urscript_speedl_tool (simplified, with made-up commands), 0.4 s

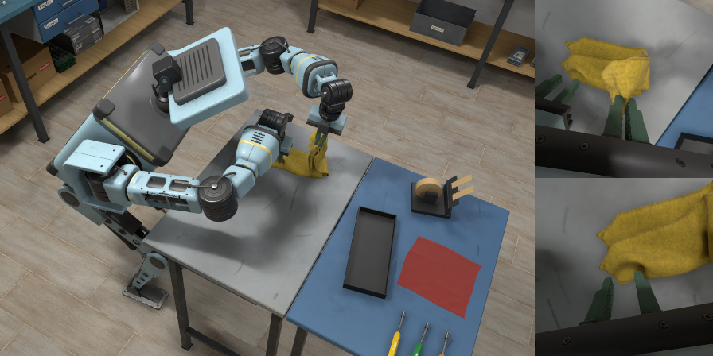R 97 1198 1153, 9 96 25, 94 0 -35, 30. L 234 1105 1139, -10 100 3, 94 10 -33, 6. Base. Camera 2061, 5 75 66, 100 -6 0

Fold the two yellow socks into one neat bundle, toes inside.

right: speedl(in_tool([-0.014, 0.009, 0.065, -0.01, -0.02, 0.00]), a=5)
right: rq_move(186)
left: speedl(in_tool([0.000, 0.000, 0.000, 0.00, 0.00, 0.00]), a=5)
left: rq_move(246)
set_base([0.000, 0.000, 0.000])
